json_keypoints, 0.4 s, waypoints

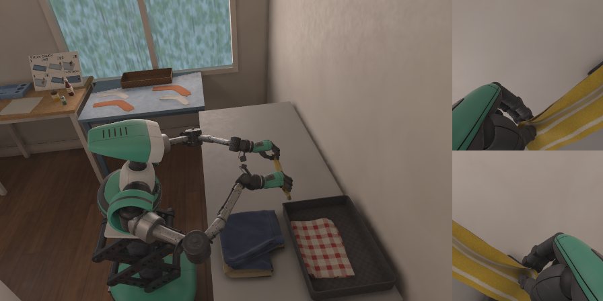R 725 -89 186, 57 8 -82, 81 9 58, 0, tips 18 46 121, 23 60 126, 3 60 125, -12 53 121, -27 55 109. L 726 112 182, 57 -2 -82, -82 5 -57, 0, tips 15 -43 122, 20 -57 125, 4 -56 125, -13 -51 122, -28 -53 109. Base. Camera 423 -1028 1173, 4 78 -62, 99 -10 -6
{"right": {"points": [656.0, -98.1, 283.8, 716.4, -89.6, 180.0, 732.7, -87.9, 191.5], "thumb": [17.6, 46.1, 121.3], "index": [22.7, 60.2, 125.9], "middle": [3.4, 59.7, 125.2], "ring": [-12.5, 53.0, 121.4], "little": [-27.5, 55.1, 109.2]}, "left": {"points": [657.3, 114.2, 280.7, 718.0, 112.7, 176.7, 734.4, 111.7, 188.2], "thumb": [15.1, -43.3, 122.2], "index": [20.0, -57.1, 125.4], "middle": [4.5, -55.8, 124.9], "ring": [-12.7, -51.0, 122.0], "little": [-28.0, -52.6, 108.8]}, "base": [0.0, 0.0, 0.000]}

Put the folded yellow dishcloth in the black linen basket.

{"right": {"points": [656.0, -98.5, 283.8, 716.3, -89.9, 180.0, 732.6, -88.2, 191.5], "thumb": [18.9, 65.0, 112.0], "index": [20.4, 42.3, 118.8], "middle": [4.1, 51.2, 121.4], "ring": [-12.1, 53.3, 122.0], "little": [-27.1, 55.8, 109.2]}, "left": {"points": [657.3, 114.0, 280.8, 717.9, 112.5, 176.8, 734.3, 111.5, 188.3], "thumb": [18.4, -64.6, 112.0], "index": [19.7, -40.2, 118.4], "middle": [4.8, -48.0, 121.2], "ring": [-12.7, -50.9, 122.0], "little": [-27.9, -52.6, 108.8]}, "base": [35.7, -112.9, -0.003]}
